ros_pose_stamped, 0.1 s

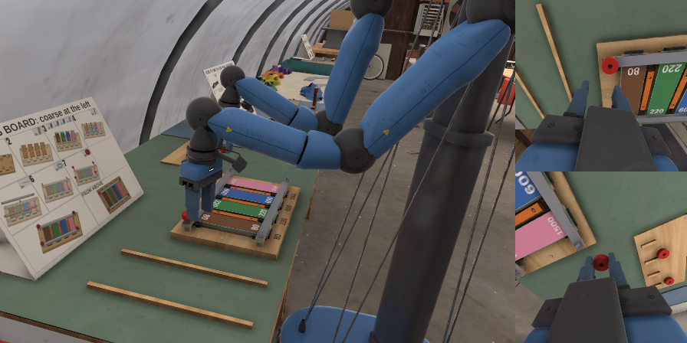R 431 -356 104, 6 -3 -100, 72 -69 6, 28. L 569 24 90, 0 0 -100, -72 -69 -1, 44. Base. Camera 713 822 530, -30 -87 -38, -95 29 9
right_pose: {position: {x: 0.4312, y: -0.3557, z: 0.1038}, orientation: {x: 0.920, y: 0.391, z: 0.020, w: 0.024}}
right_gripper: {position: 0.0278}
left_pose: {position: {x: 0.5690, y: 0.0238, z: 0.0899}, orientation: {x: -0.920, y: 0.392, z: -0.001, w: 0.002}}
left_gripper: {position: 0.0443}
base: {forward: 0.0000, left: 0.0000, turn_left: 0.000}

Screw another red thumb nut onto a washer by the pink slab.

right_pose: {position: {x: 0.4207, y: -0.3185, z: 0.0999}, orientation: {x: 0.875, y: 0.483, z: 0.025, w: 0.024}}
right_gripper: {position: 0.0209}
left_pose: {position: {x: 0.5877, y: -0.0064, z: 0.0874}, orientation: {x: -0.907, y: 0.422, z: 0.000, w: -0.001}}
